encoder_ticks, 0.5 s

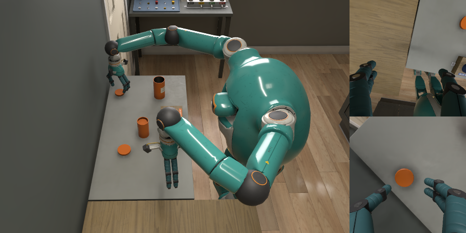R joints 80 62 -66 57 90 -87 -125, 578 -411 60, -2 0 -100, -73 68 1, 69, tips 0 -44 145, 12 42 147, -12 43 146. L joints 94 77 -61 111 -74 100 -33, 420 254 228, 0 0 -100, 0 -100 0, 126, tips 0 75 145, 12 -74 147, -12 -74 147. Torso joints 473. Base. Camera 521 887 1119, -13 -69 -71, -98 17 1
2958,2752,1296,2700,3071,1059,625,69,0,-44,145,12,42,147,-12,43,146,3120,2929,1358,3307,1204,3182,1671,126,0,75,145,12,-74,147,-12,-74,147,473,0,0,2048

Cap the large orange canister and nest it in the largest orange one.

2940,2741,1296,2679,3060,1084,609,69,0,-44,145,12,42,146,-12,43,146,3120,2929,1358,3306,1204,3182,1671,126,0,75,145,12,-74,147,-12,-74,147,473,0,0,2048
